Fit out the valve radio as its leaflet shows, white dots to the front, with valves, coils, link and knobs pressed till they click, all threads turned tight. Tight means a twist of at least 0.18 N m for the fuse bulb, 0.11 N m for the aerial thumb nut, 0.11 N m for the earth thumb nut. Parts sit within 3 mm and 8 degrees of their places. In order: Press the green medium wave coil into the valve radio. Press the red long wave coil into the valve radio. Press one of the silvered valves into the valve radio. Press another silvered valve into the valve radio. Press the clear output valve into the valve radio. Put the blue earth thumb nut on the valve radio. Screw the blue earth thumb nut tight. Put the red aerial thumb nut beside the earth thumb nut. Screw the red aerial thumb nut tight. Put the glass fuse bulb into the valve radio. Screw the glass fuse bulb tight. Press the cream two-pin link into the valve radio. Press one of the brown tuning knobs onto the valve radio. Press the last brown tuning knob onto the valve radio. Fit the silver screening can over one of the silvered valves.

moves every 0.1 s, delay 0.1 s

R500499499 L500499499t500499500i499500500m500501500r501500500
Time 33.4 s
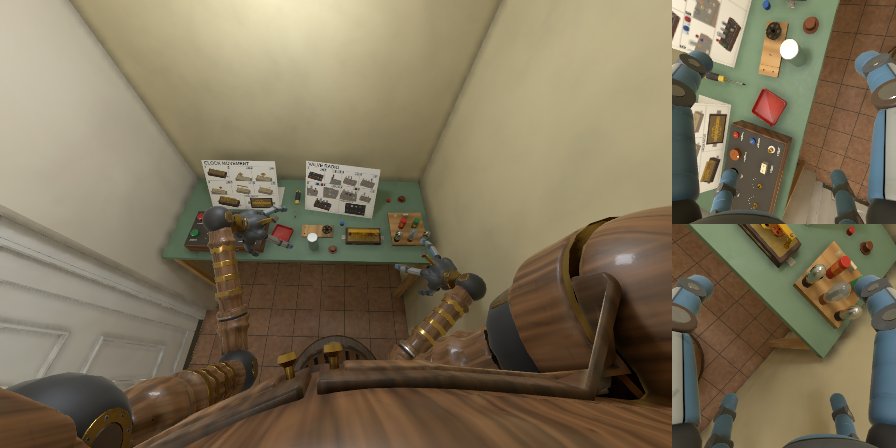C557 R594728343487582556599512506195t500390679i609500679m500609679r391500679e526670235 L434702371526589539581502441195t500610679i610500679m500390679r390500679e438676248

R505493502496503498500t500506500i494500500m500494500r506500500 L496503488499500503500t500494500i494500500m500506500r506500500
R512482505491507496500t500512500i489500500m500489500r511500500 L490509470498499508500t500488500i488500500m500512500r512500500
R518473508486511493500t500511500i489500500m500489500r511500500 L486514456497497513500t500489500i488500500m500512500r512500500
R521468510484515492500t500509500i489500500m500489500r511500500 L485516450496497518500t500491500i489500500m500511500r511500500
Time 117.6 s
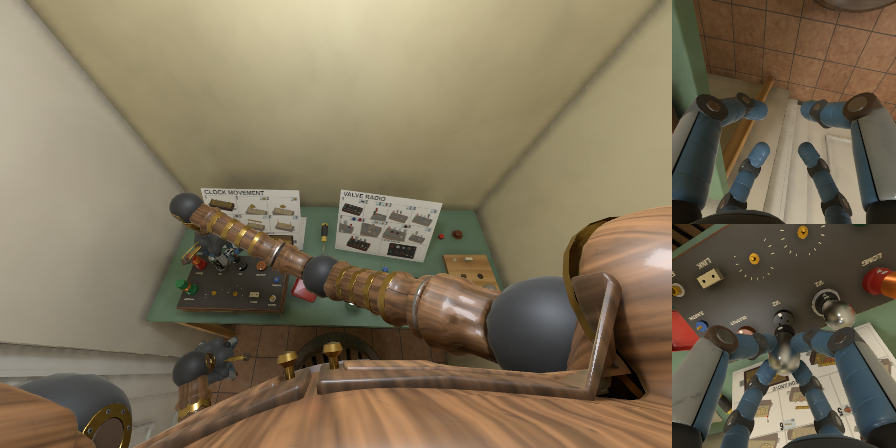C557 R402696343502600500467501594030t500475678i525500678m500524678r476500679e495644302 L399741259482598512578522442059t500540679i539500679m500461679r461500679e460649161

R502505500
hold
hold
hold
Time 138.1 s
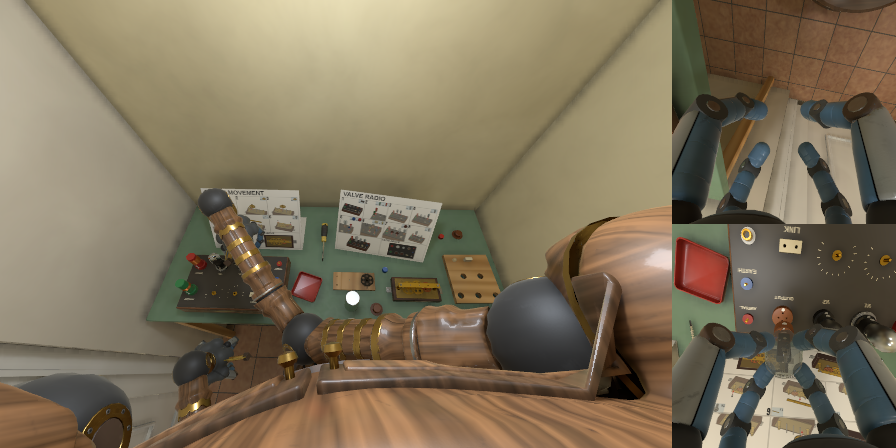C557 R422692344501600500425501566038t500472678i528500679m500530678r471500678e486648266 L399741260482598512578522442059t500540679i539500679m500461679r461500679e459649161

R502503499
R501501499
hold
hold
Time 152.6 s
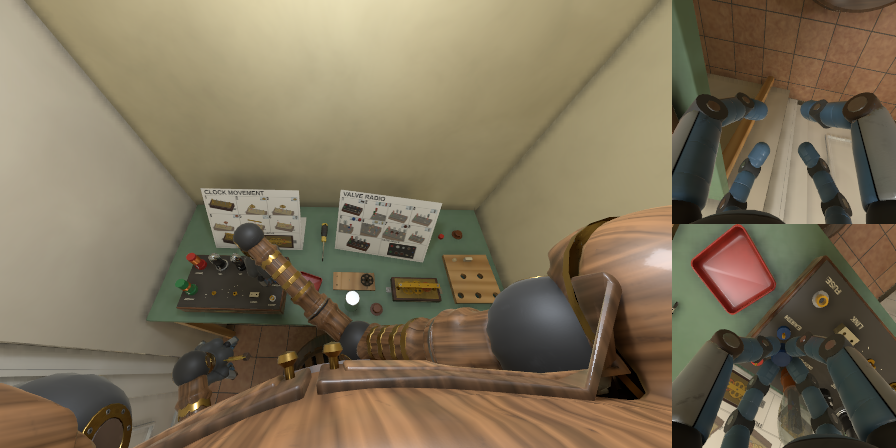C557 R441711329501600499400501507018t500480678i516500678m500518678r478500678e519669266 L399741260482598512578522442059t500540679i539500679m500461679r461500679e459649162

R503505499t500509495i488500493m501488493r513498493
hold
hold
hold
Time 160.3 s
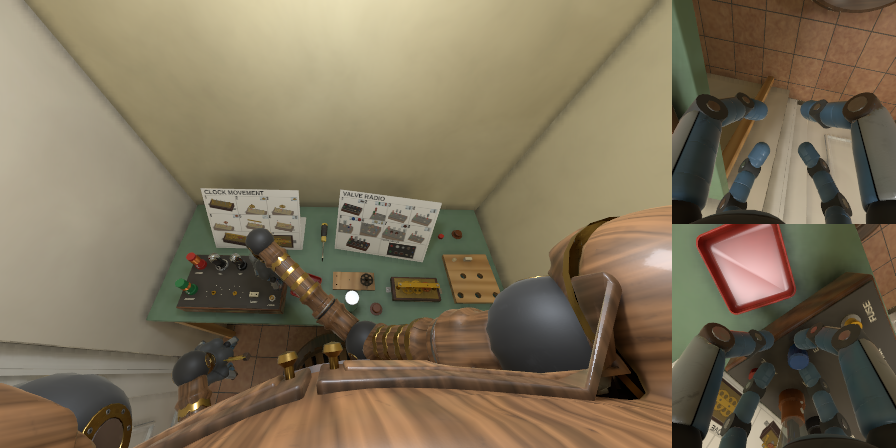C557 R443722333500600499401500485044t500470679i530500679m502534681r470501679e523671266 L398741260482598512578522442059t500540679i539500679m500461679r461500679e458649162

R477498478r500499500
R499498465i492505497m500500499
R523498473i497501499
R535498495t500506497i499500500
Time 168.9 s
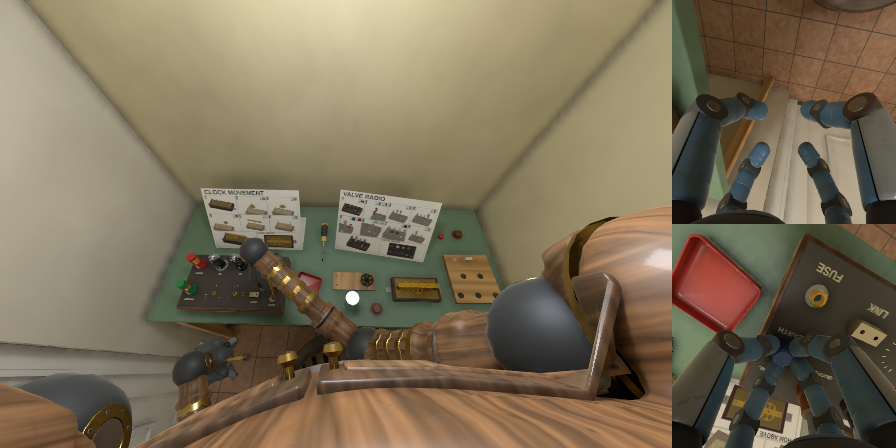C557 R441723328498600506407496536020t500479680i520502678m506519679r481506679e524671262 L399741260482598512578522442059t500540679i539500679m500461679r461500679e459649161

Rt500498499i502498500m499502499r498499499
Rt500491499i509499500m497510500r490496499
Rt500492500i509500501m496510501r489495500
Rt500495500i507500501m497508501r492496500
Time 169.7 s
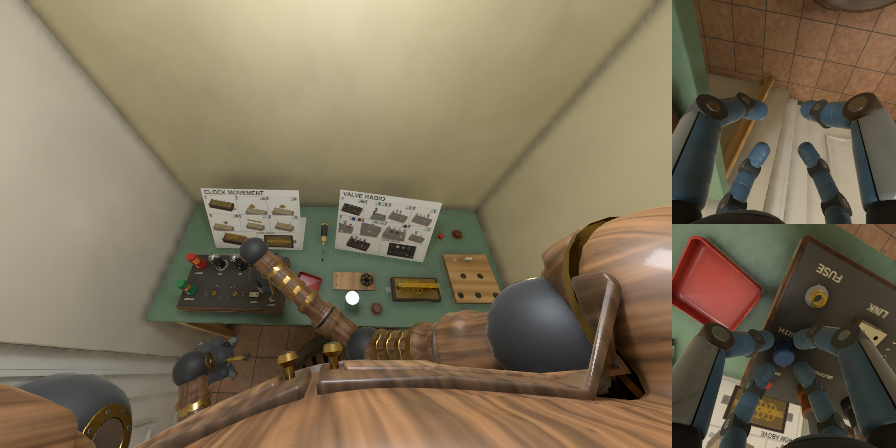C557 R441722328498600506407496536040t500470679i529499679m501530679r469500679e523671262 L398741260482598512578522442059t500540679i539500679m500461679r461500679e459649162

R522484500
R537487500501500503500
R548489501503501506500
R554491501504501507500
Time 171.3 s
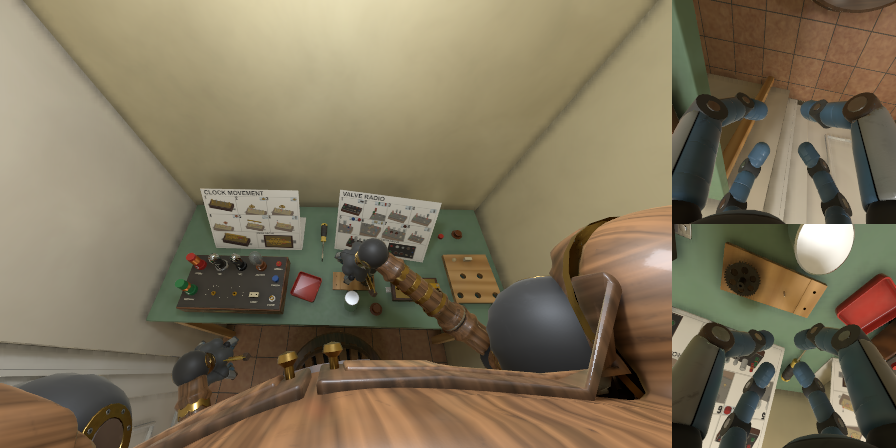C557 R520708337487595527410477537040t500470679i529500679m500530679r470500679e610665257 L398741260482598512578522442059t500540679i539500679m500461679r461500679e458649162

R557495513501502494500e528483489
R556496514501502494500e525483489
R556496514501502494500e524483489
R556495514501503494500e522483490
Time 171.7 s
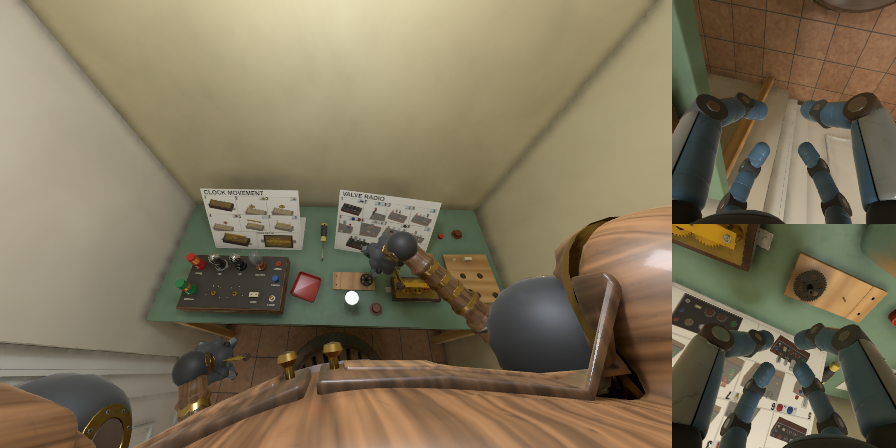C557 R546706343495595529410483539040t500470679i529500679m500530679r470500679e623657252 L398740260482598512578522442059t500540679i539500679m500461679r461500679e458649162

R556496515501503495500e520483491
R556496515501502495500e519483492
R556494516500502495500e518484494
R555493516500502495500e516485496
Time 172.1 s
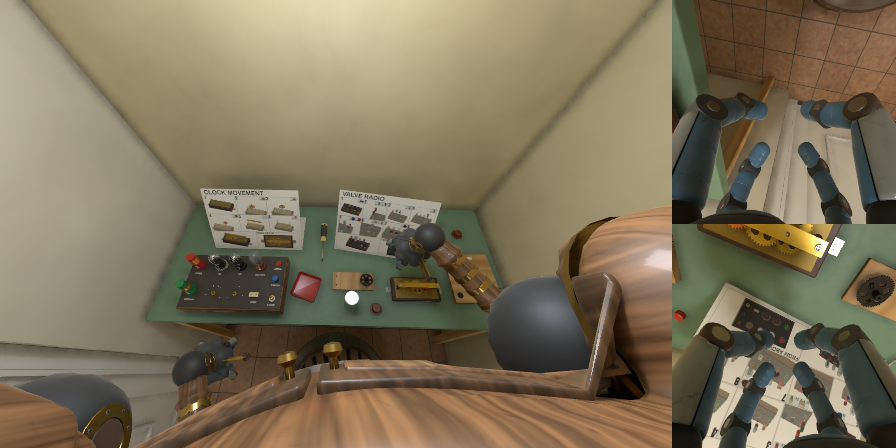C557 R571704350503595530410490542040t500470679i529500679m500530679r470500679e632649248 L398740260482598512578522442059t500540679i539500679m500461679r461500679e458649162

R555493517500502495500e516485497
R554492518501502495500e515485499
R554490518501502495500e515484501
R553488519500502496500
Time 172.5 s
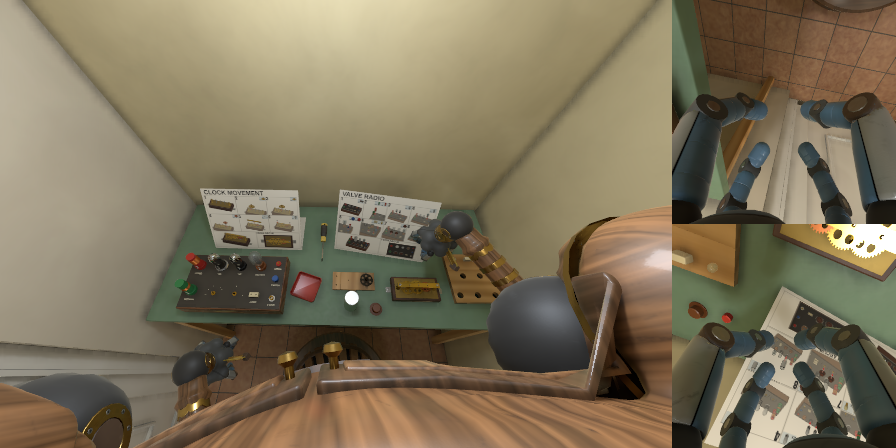C557 R596701358511595530411496545040t500470679i529500679m500530679r470500679e639643247 L398740260482598512578522442059t500540679i539500679m500461679r461500679e458649162

R551484521500502497500
R549481524499501497500e507493511
R546476526497501499500e503498521
R540471528494501502500
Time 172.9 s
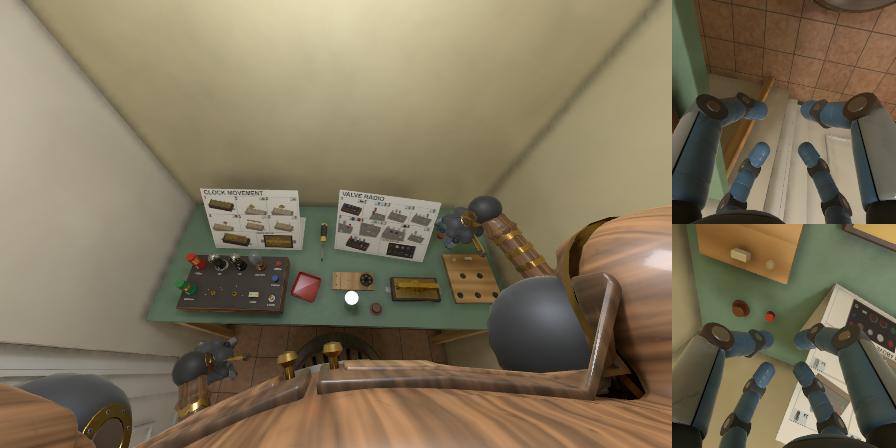C557 R619695368516595528412500547040t500470679i529500679m500530679r470500679e644637251 L398741260482598512578522442059t500540679i539500679m500461679r461500679e457649162

R528466531491501505500
R515463533490501506500
R505477531490501506500
R501502527491501505500
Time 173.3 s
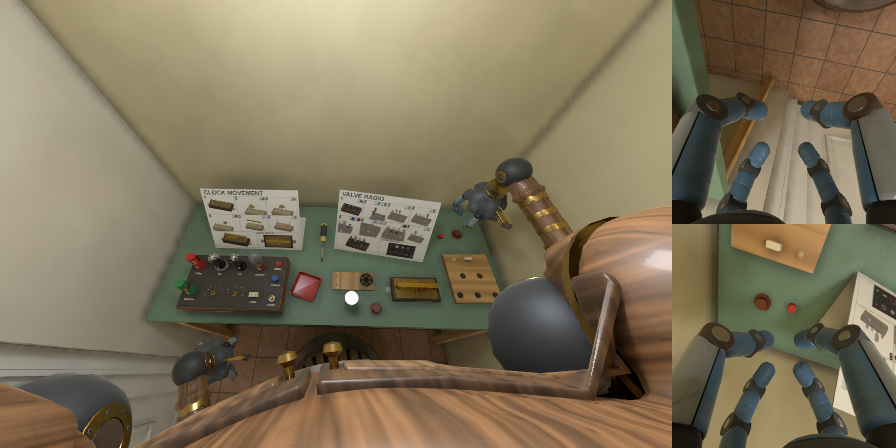C557 R632681381509598516412500548040t500470679i529500679m500530679r470500679e650628270 L397740260481598512578522442059t500540679i539500679m500461679r461500679e457649162

R500527521492501504500
R500546514493500504500
R500556508495500503500
R499559504e483520507
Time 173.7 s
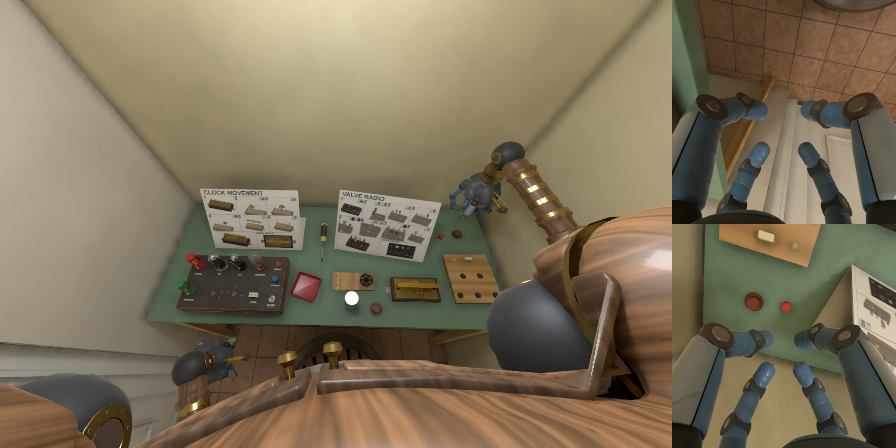C557 R633691390501600501413500549040t500470679i529500679m500530679r470500679e648626286 L398740259482598512578522442059t500540679i539500679m500461679r461500679e458649161

R499559501e482523501
R499559499501500499500e483521500
R499553499e485518502
R499546499
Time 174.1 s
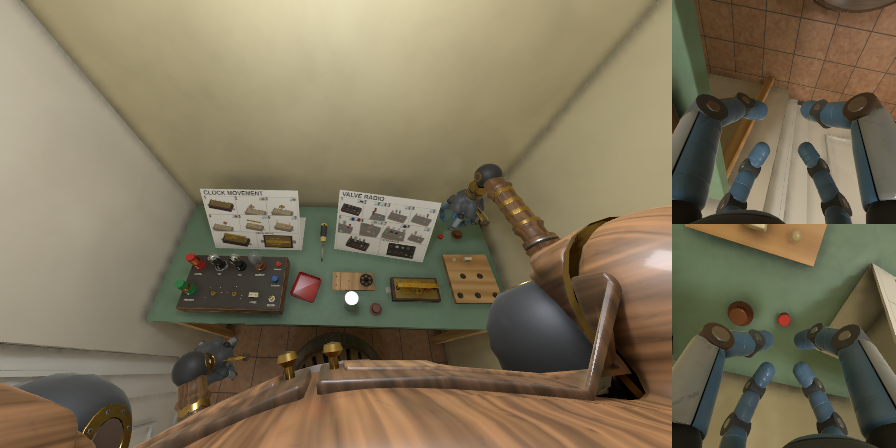C557 R632717392499600499413500549040t500470679i529500679m500530679r470500679e641634290 L397740259482598512578522442059t500540679i539500679m500461679r461500679e457649161

R499532498
R500516498
R499506498
hold
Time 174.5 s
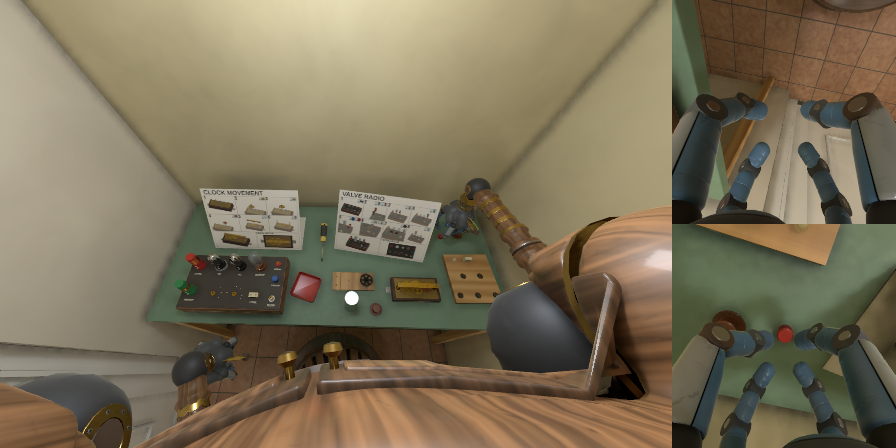C557 R633731392500600499413500549040t500470679i529500679m500530679r470500679e637638291 L397740259482598512578522442059t500540679i539500679m500461679r461500679e457649161

hold
hold
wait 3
R498498499
hold
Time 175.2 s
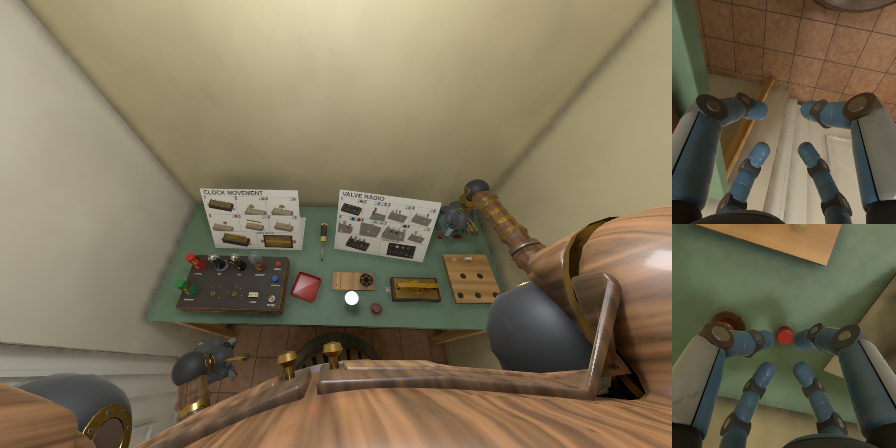C557 R632732392500600500413500549040t500470679i529500679m500530679r470500679e637638290 L397740259482598512578522442059t500540679i539500679m500461679r461500679e457649161

hold
R500501498
R500512498
R500522498
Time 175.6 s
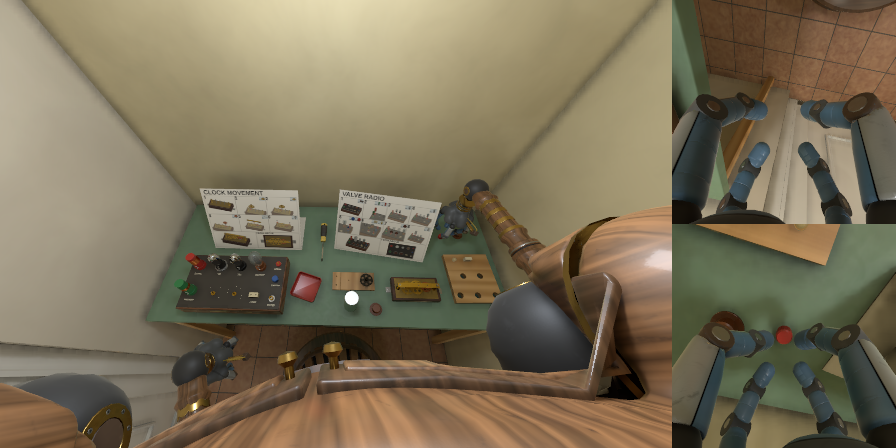C557 R632732392500600500413500549040t500470679i529500679m500530679r470500679e637638290 L398740259482598512578522442059t500540679i539500679m500461679r461500679e458649161

R499523498
R500519498501500500500
R499512498
R499506499
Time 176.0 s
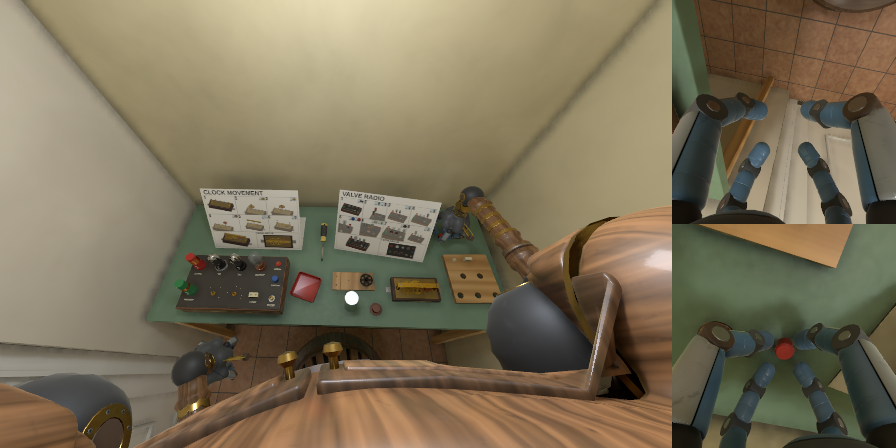C557 R633742391500600500413500549040t500470679i529500679m500530679r470500679e634641292 L398740259482598512578522442059t500540679i539500679m500461679r461500679e457649161

hold
hold
hold
hold
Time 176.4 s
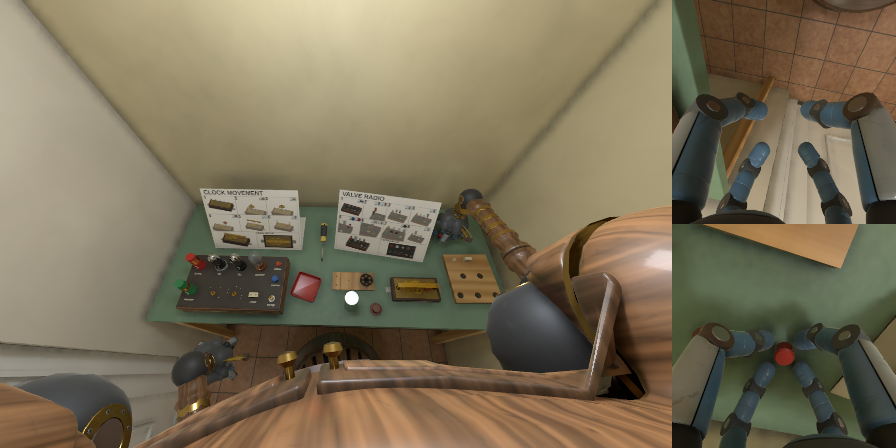C557 R632744391500600500413500549040t500470679i529500679m500530679r470500679e633641292 L398740259482598512578522442059t500540679i539500679m500461679r461500679e458649161

Rt500502500i498500500m500497500r502500500
R499499499t500505500i496500500m500495500r505500500
Ri496500500m500495500
Rt500505500i496500500m500494500r505500500
Rt500505500i495500500m500494500r505500500
Rm500494500r505500500
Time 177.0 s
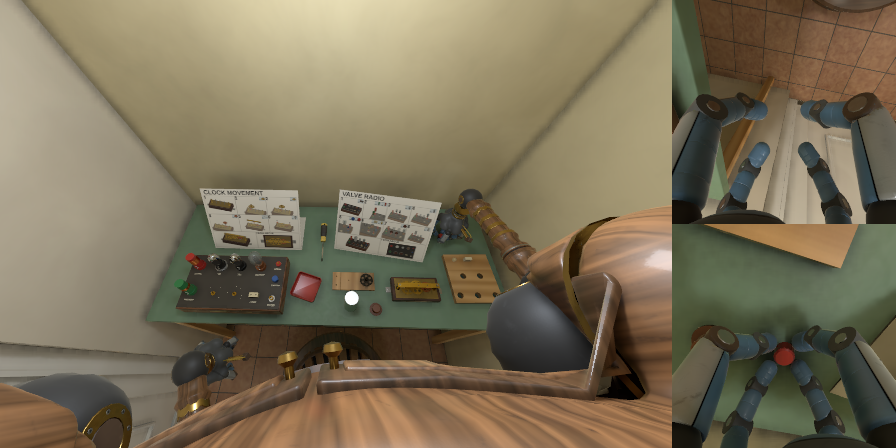C557 R632744391500600500413500549029t500475679i526500679m500525679r475500679e633641292 L398740259482598512578522442059t500540679i539500679m500461679r461500679e458649161

Rt500505500i495500500m500494499r505500500
Rt500501500i495500500m500499499r505500500
Rt500499500i495500500r501500500
Rt500504498i496500498m500493497r505500497
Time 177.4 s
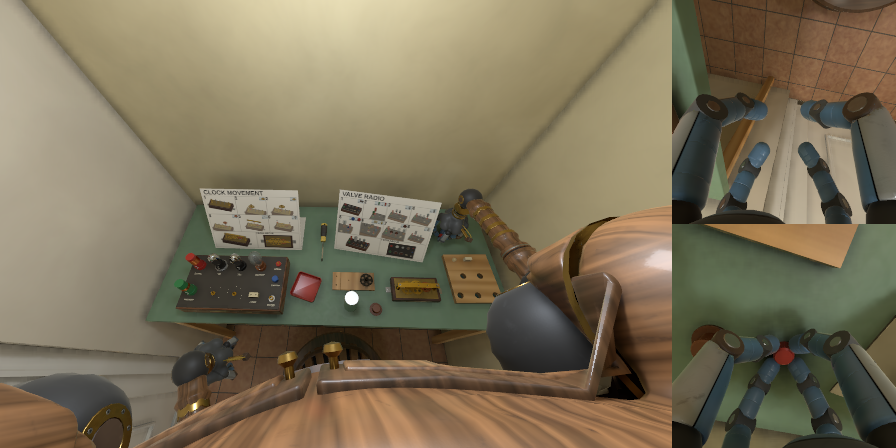C557 R632744391500600500413500549022t500479679i521500679m500521680r479500680e633641292 L398740259482598512578522442059t500540679i539500679m500461679r461500679e458649161

Rt500510495i489500493m500485493r513500493
Rt500514493i483500489m500480490r519500489
R500498499t500511495i486500492m500484492r515500492
R500491499
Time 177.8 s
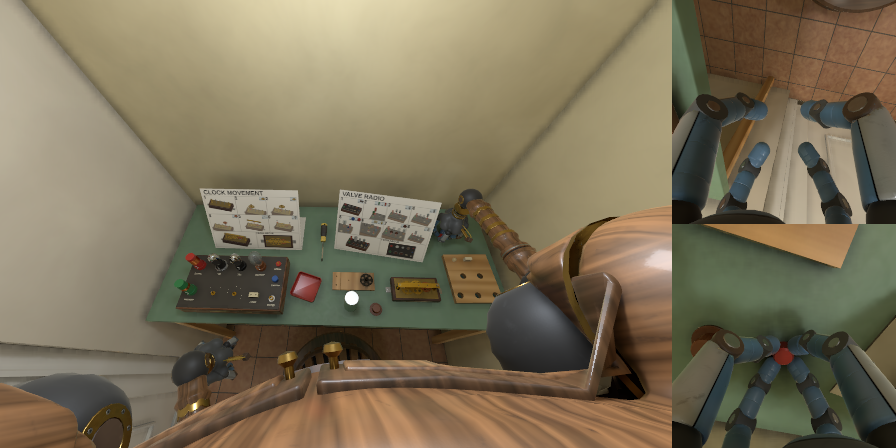C557 R632744391500600500413500549019t500480679i519500678m500519679r480500679e633641292 L398740259482598512578522442059t500540679i539500679m500461679r461500679e458649161

R499481498
R499464493502500499500i488499493
R498451487505500497500t500511494i487499493m500483491r516500492
R497454476508500495500t500512493i486499492m500482490r517500491
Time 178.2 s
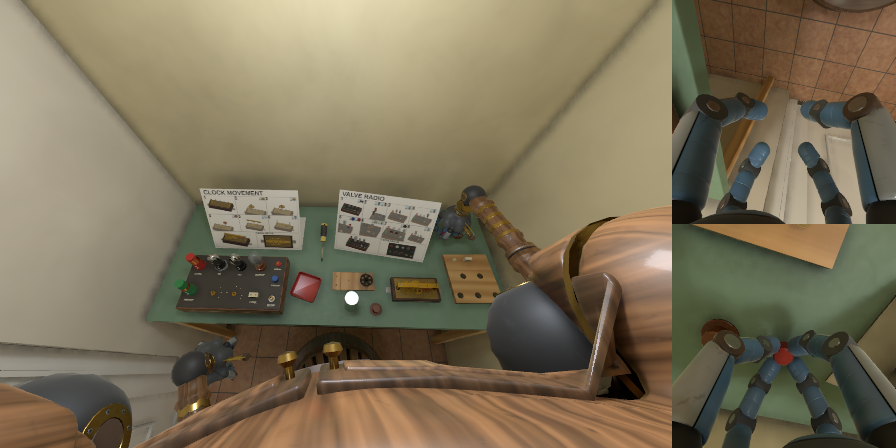C557 R632736390501600502413500549019t500480679i519501678m500519679r480500679e636640288 L397740259482598512578522442059t500540679i539500679m500461679r461500679e457649161

R496463466509500495500t500513493i484499491m500480489r519500490e513500446
R496473460509500495500t500515492i482499490m500478488r520500488
R496484457509500494500
R494491455508501494500
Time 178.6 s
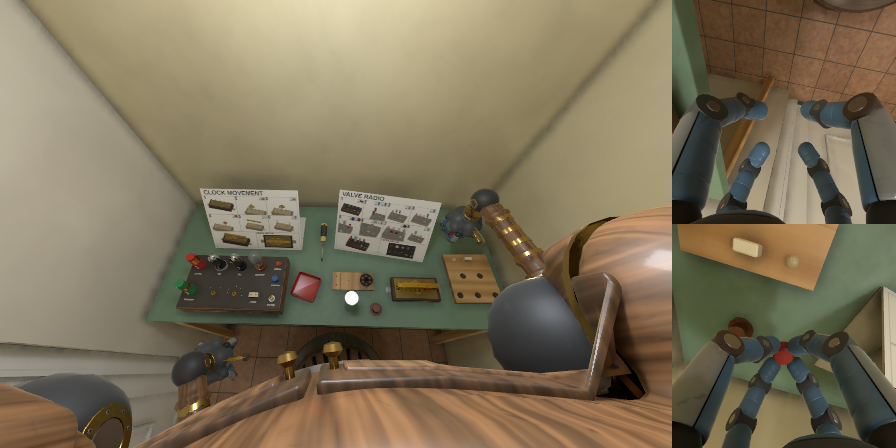C557 R632719378509598515413500549019t500480679i519500678m500519679r480500679e642640265 L397740259482598512578522442059t500540679i539500679m500461679r461500679e457649161

R492496451506501494500m500479487
R491500447505500495500
R483502448503501497500
R471501450
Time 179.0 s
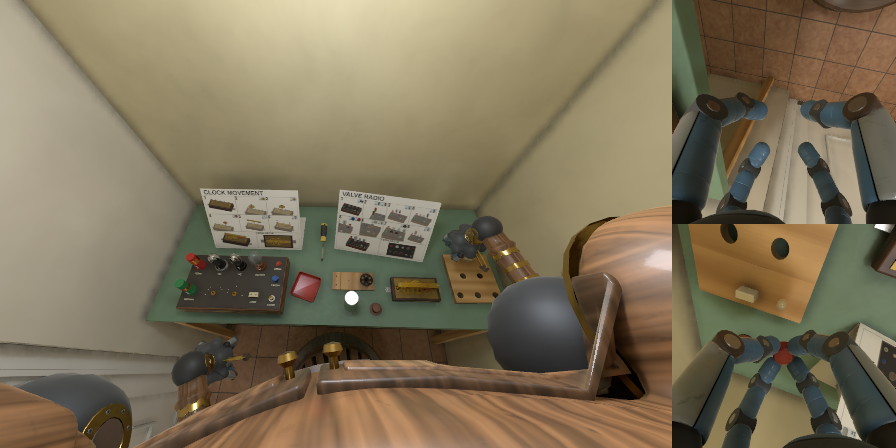C557 R629717358518595527413502550018t500480679i519500678m500518679r481500679e638642237 L398740260482598512578522442059t500540679i539500679m500461679r461500679e457649162

R458501459499500502500
R449501470498500503500e490502482
R444500480499500504500e489507494
R441499489500500505500e486513500
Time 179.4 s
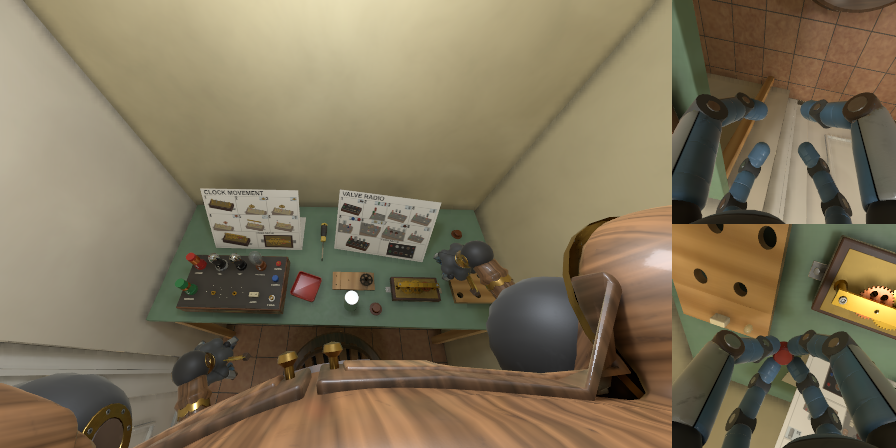C557 R613717340517595528414501550018t500480679i519500678m501518679r481500679e633642222 L398740260482598512578522442059t500540679i539500679m500461679r461500679e458649162

R439498495500500506500e484518507
R438498499500500506500e483519512
R439498502500500506500e481521515
R440497505500500507500e479522517
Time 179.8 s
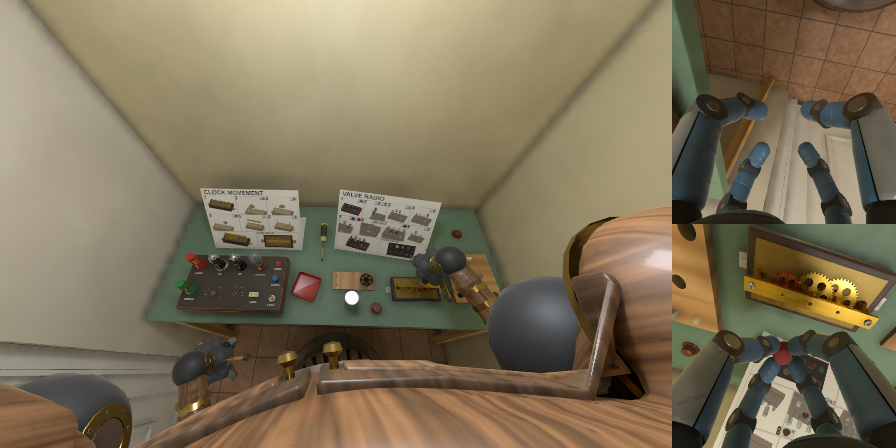C557 R586716336510595529414494550018t500480679i519500678m501518679r481500679e626648224 L398740260481598512578522442059t500540679i539500679m500461679r461500679e458649162

R440497507501500507500e478522519
R440497508501500507500e476522521
R440497508500500507500t500515491i483498490m499479487r519501489e473523523
R440497508499500506500e470522524
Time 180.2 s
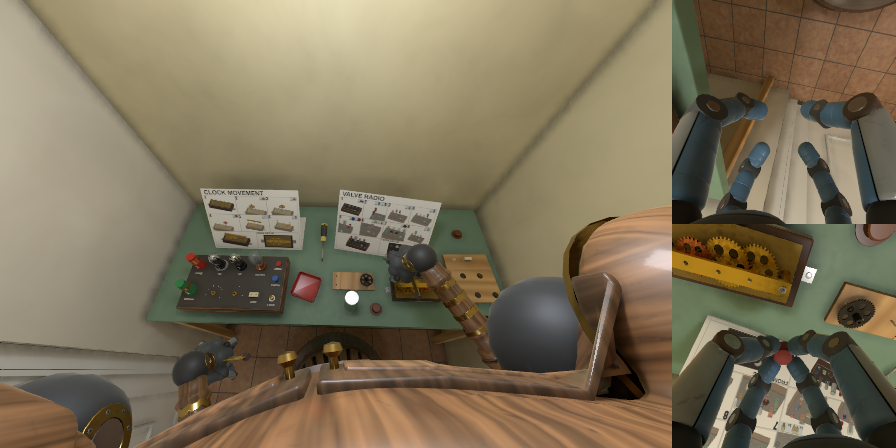C557 R560715339500595530415485551018t500480679i519500678m500518678r481500679e617658232 L398740260482598512578522442059t500540679i539500679m500461679r461500679e458649162

R440497508499499506500e468521524
R441496508500499506500e466520522
R441496507500500506500e464518522
R441496506499500506500e463516522
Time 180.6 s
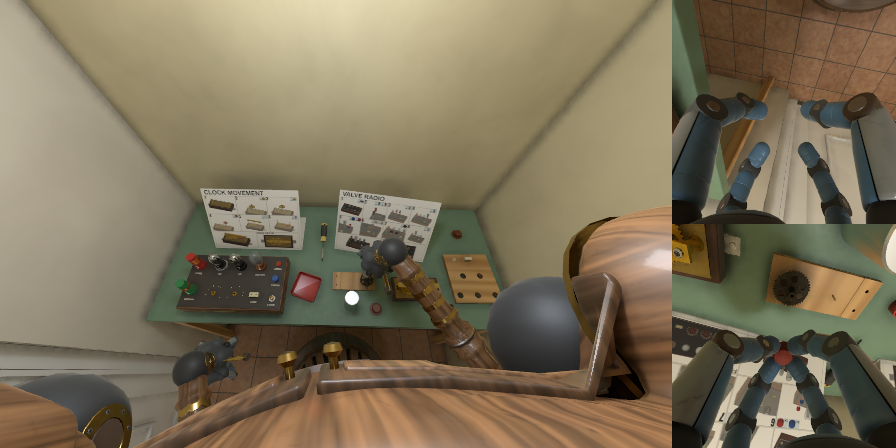C557 R533714342492595529417477550018t500480679i519500678m500518678r481500679e602668242 L398740260482598512578522442059t500540679i539500679m500461679r461500679e458649162

R440496506499500506500t500516491i484499491e461514522
R440497506499500505500e459513521
R441496505498500504500e457511521
R441495504497500504500
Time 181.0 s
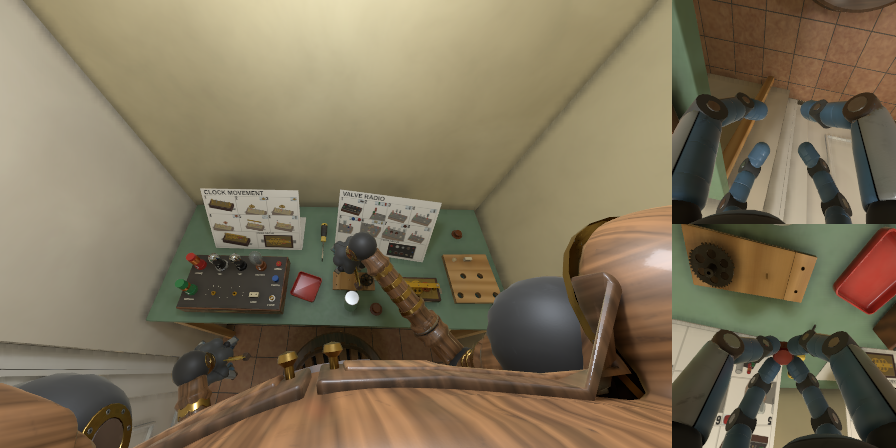C557 R507712345484595527419472551018t500480679i519500678m500518678r481500679e585674252 L398740260482598512578522442059t500540679i539500679m500461679r461500679e458649162

R441495503496500502500
R442496503493500499500
R444495502491500495500
R446495501490500493500
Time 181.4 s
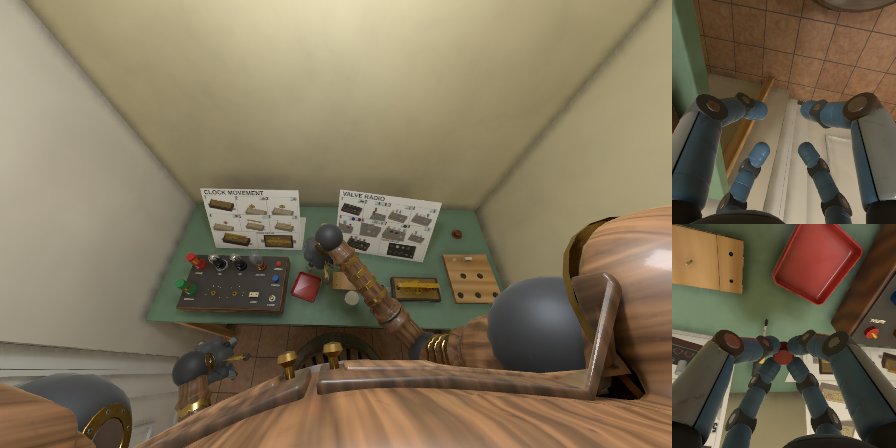C557 R481711346482596520420474553018t500480679i519500678m500518678r481500679e561677261 L398740260482598512578522442059t500540679i539500679m500461679r461500679e458649162

R448495500490500493500
R447496500491500492500e430483520
R446497499492500492500e432478518
R451499498495500494500
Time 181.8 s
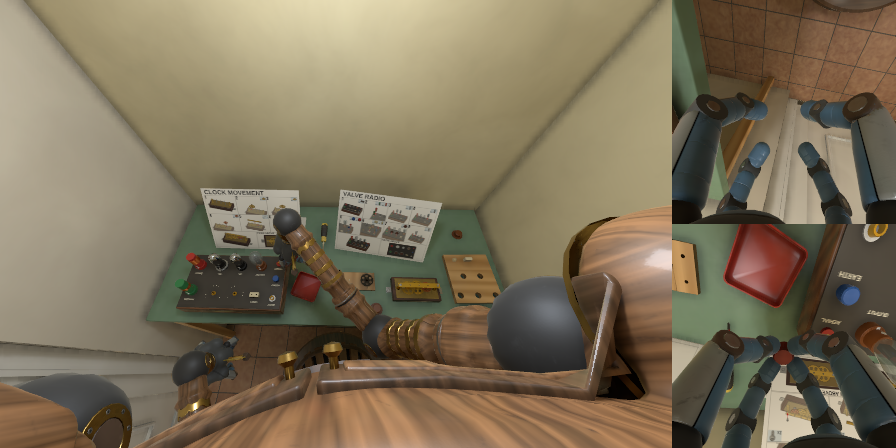C557 R458709346494600505418492556018t500480679i519500678m500518678r481500679e530672271 L398741259482598512578522442059t500540679i539500679m500461679r461500679e459649161

R463501499498500497500
R481505499
R496507499
R502507500i484499492m500478487
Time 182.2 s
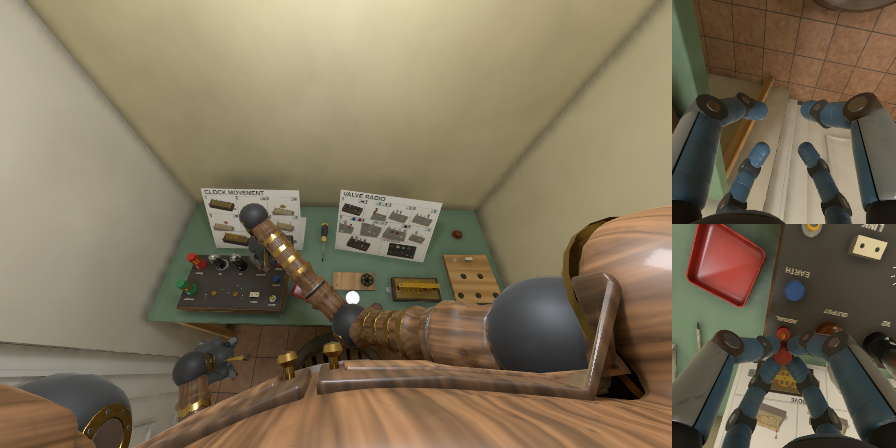C557 R441711346501600500417501556018t500480679i519500678m500518678r481500679e514665276 L399741259482598512578522442059t500540679i539500679m500461679r461500679e460649161

R502505500
hold
hold
hold
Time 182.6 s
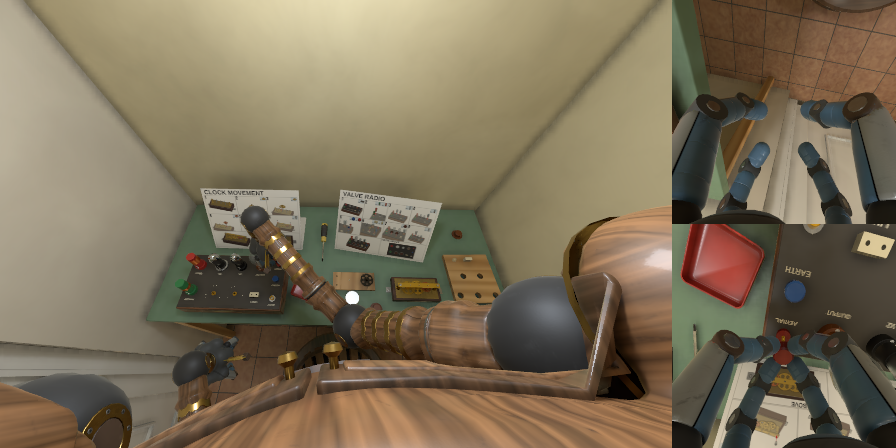C557 R441713346500600500417500556018t500480679i519500679m501518678r481500678e515666276 L398741259482598512578522442059t500540679i539500679m500461679r461500679e459649161

R501499499500500500500
R502501499
R502509500
R502517500
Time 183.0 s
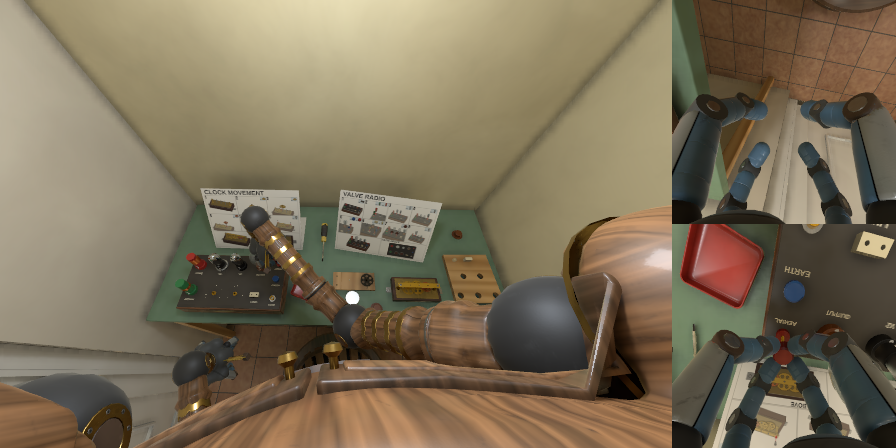C557 R441713346500600500417500556018t500480679i519500679m501518678r481500678e515666276 L398741259482598512578522442059t500540679i539500679m500461679r461500679e459649161

R501515500
R501509500
R501507499
R501507499
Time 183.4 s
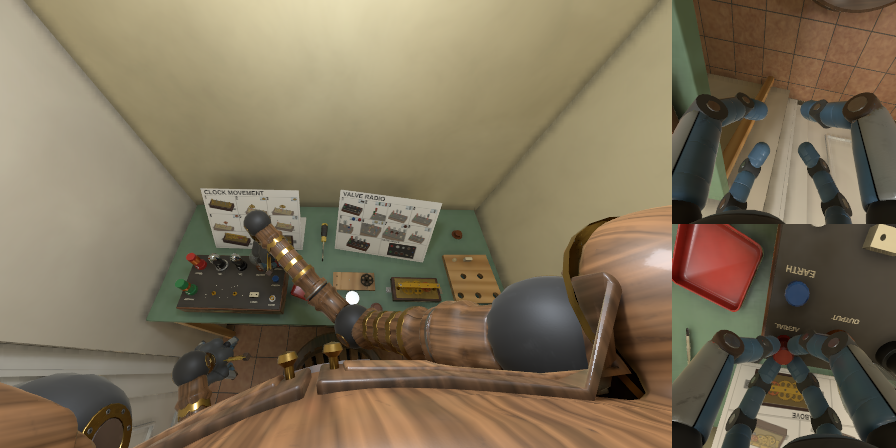C557 R441720346500600500417500556018t500480679i519500679m501518678r481500678e516666276 L398741259482598512578522442059t500540679i539500679m500461679r461500679e459649161

R501504499
Rt501517490i484498491r518501490
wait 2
Rt500508496i492499496m500488494r509500496
Rt500500501i500500501m500499500r501500500
Rt500499500i501500500m500501500r499500500
Rt500499500i502500500m500502500r499500500
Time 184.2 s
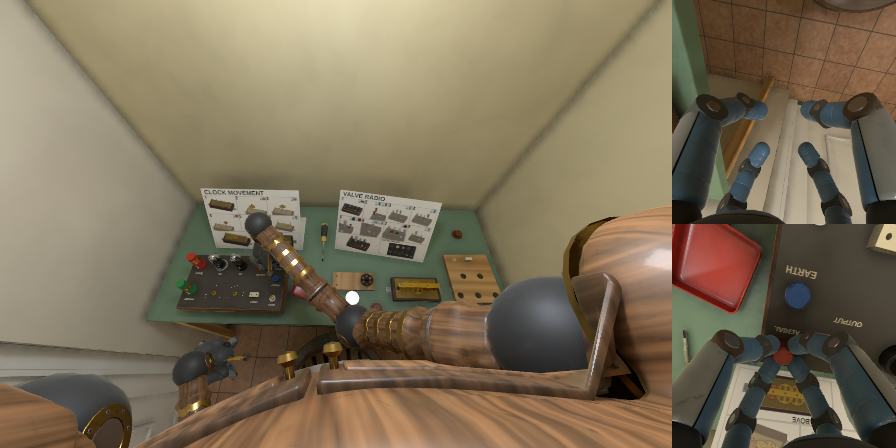C557 R441721346500600500417500556021t500479680i521500679m501519679r480500679e516667276 L398741260482598512578522442059t500540679i539500679m500461679r461500679e459649162

Rt500498499i502500499m500502499r498500499
Rt500498499i503500499m500502499r497500499
Rt500491500i509500500m500510500r491500500
Rt500493500i508500500
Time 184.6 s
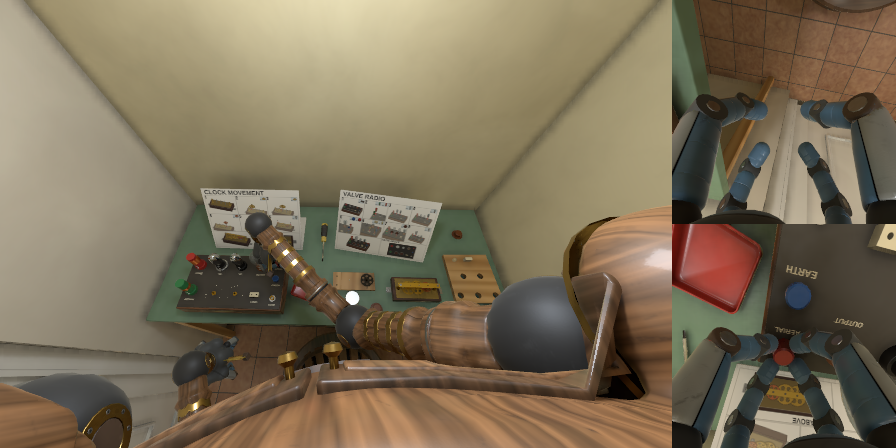C557 R441722346500600500417500556026t500476679i523500678m501521678r477500678e516667276 L398741260482598512578522442059t500540679i539500679m500461679r461500679e459649161

hold
Rm499503500
R502500499500501502500
R503502499500504505500
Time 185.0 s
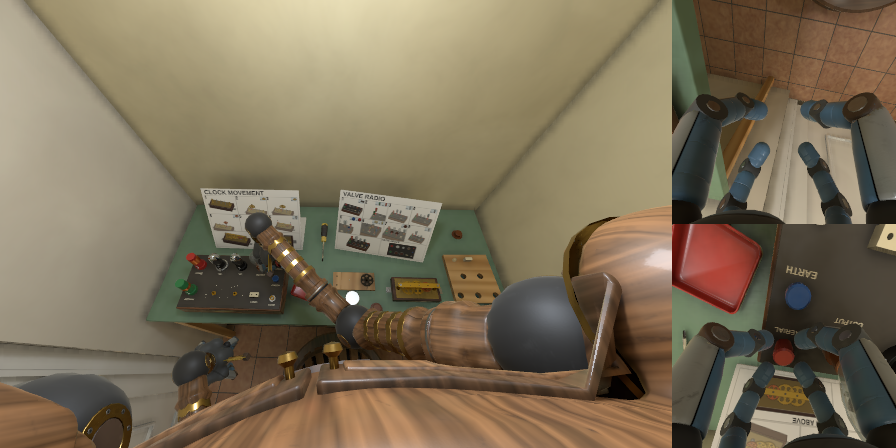C557 R441722346499600500417500556041t500470679i530500678m500530679r470500679e516667276 L398741259482598512578522442059t500540679i539500679m500461679r461500679e459649161

R503502506500504506500
R500500519
R491498513
R481498488
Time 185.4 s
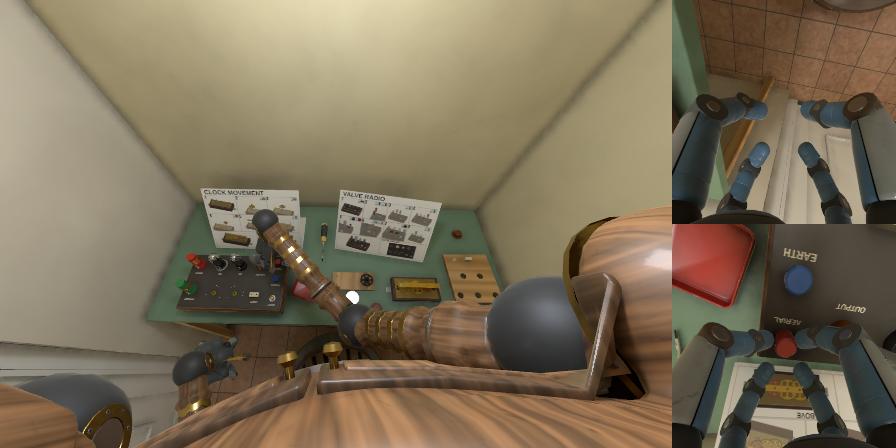C557 R440722351493600500420495560041t500470679i531500679m500530678r470500679e517667277 L398741260482598512578522442059t500540679i539500679m500461679r461500679e459649162

R489499470
R511498466t500507498
R530499484
R534501509t500501500r507495498e516506497
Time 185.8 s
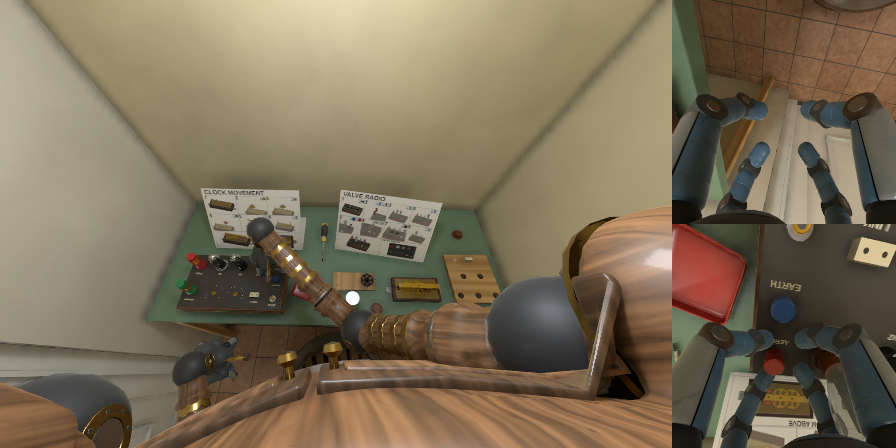C557 R442722341494600501420495559040t500470679i531500679m500530678r463504681e521669273 L399741259482598512578521442059t500540679i539500679m500461679r461500679e460649161

R516500528t500499500r505498498e494497507
R490501532t500499500m495492498r501499499e474488516
R472500515500501500500m497494498e471487512
R469498488i494505499m499498500r499500500
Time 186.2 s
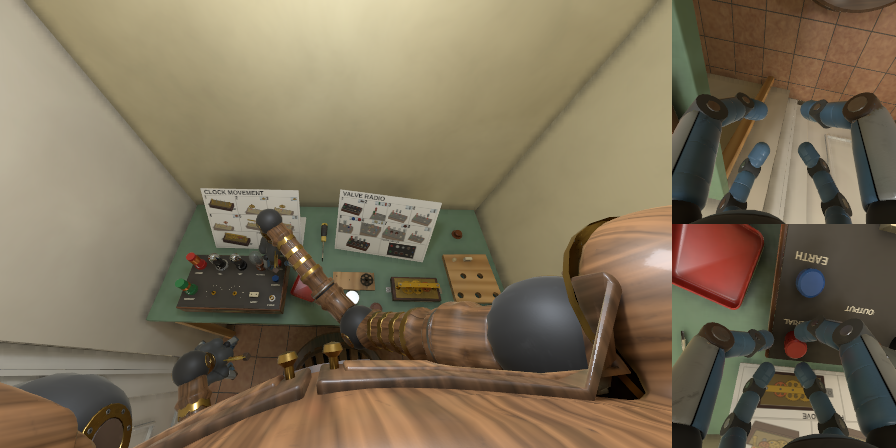C557 R442722351493600499420495559041t500470679i537495680m501531679r470500678e519668276 L398740260482598512578522442059t500540679i539500679m500461679r461500679e458649162

R487499470i495503499m499500500
R510498466t500506498i498501500
R530499484
R534500510r507495498
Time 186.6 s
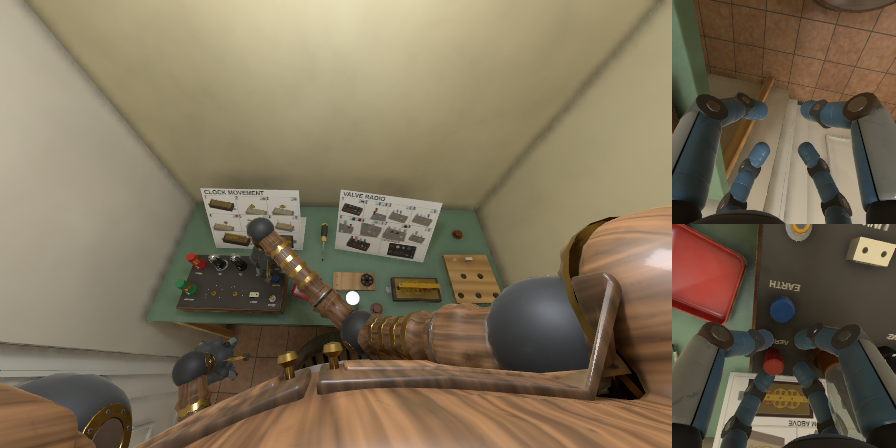C557 R441722341493600501420494560041t500469679i530500679m500530679r463505681e520669272 L399741259482598512578522442059t500540679i539500679m500461679r461500679e459649161

R516500528r505497499
R491502532m495493498r502499500
R472500514m497494498
R469498489i494505498m499498500
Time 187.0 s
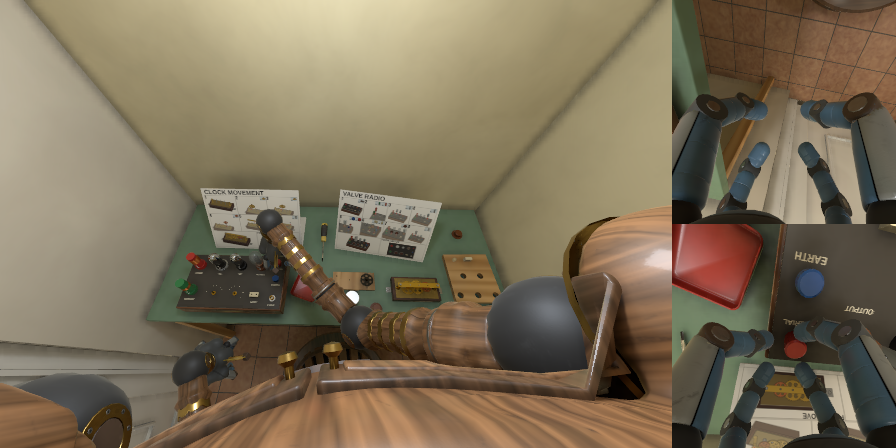C557 R442722351493600500420494560041t500470679i536495681m501531679r470500679e519668276 L398740260482598512578522442059t500540679i539500679m500461679r461500679e458649162

R487499471i496503498m499500500
R511498466i499501499
R531499484t500503499
R534501510r507495498
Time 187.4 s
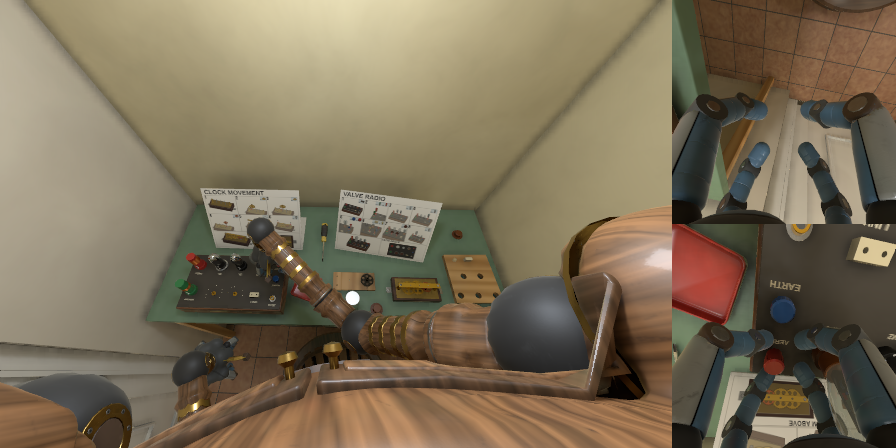C557 R441722341493600501420494560041t500470679i530500678m500530679r463505681e521669272 L399741259482598512578522442059t500540679i539500679m500461679r461500679e459649161

R516500529r504498498e492495508
R490501532t500499500m495493497
R471500514m497494498r500499500
R469499489i494505498m499498499
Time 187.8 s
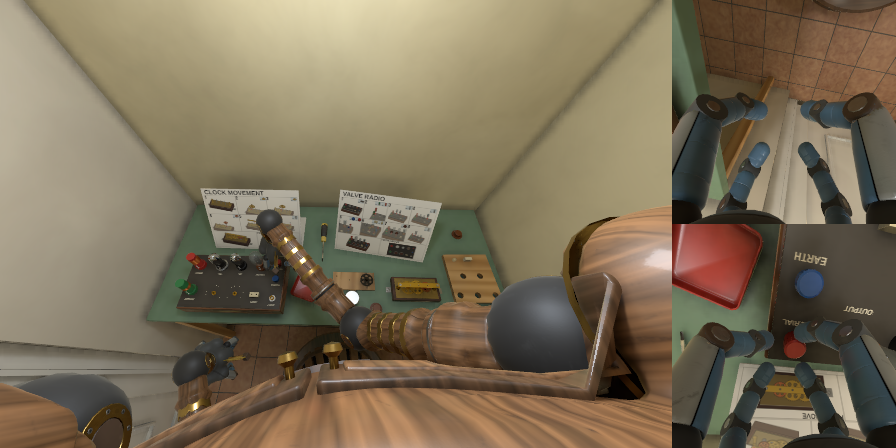C557 R442723351493600500420494559041t500470679i536496680m501531679r470500678e519668275 L398741260482598512578522442059t500540679i539500679m500461679r461500679e458649162

R487498470i496502499m499500500
R511498467t500507498i499500500
R531499484
R534500510t500501500r507495497
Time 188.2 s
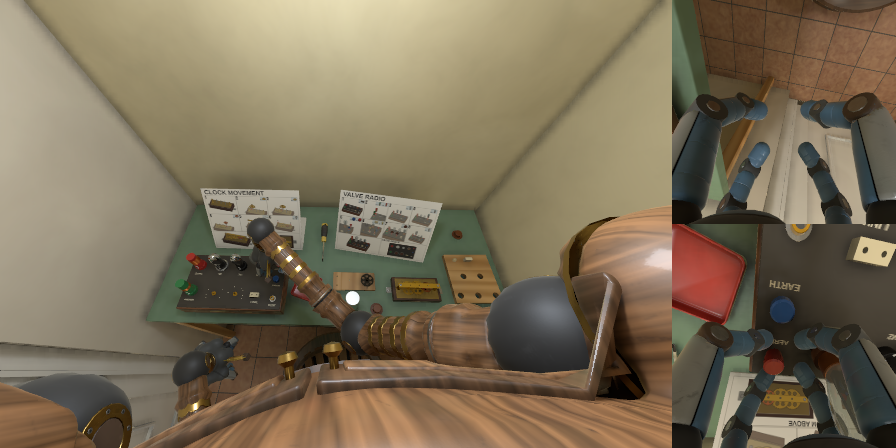C557 R441722341493600501420494560041t500469679i530500679m500530678r463505681e520669272 L399741259482598512578522442059t500540679i539500679m500461679r461500679e459649161

R516500528r504497498
R490502532m495492498r501499499
R472500515m496494498r500499500
R469498489i495505499m499498500
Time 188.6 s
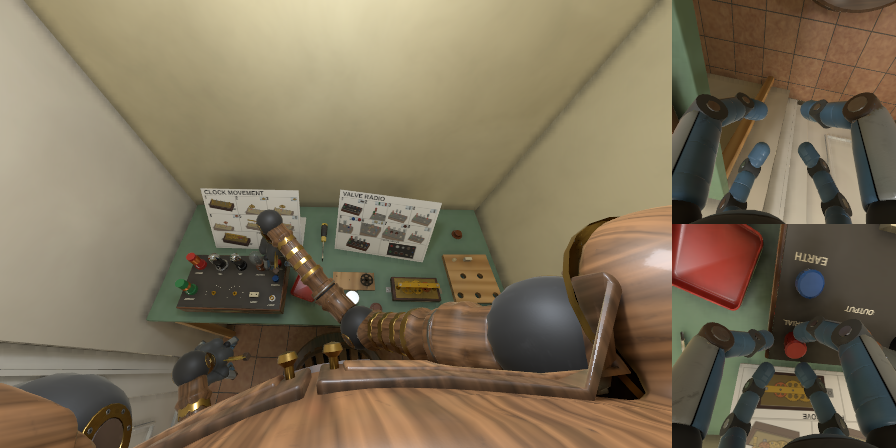C557 R442723351493600500420494560041t500470679i536495681m501531679r470500678e519668275 L398741260482598512578522442059t500540679i539500679m500461679r461500679e458649162

R487499471i496503499
R511498467t500506498i499501500
R530499484e527513486
R533500510r507495498e515506497
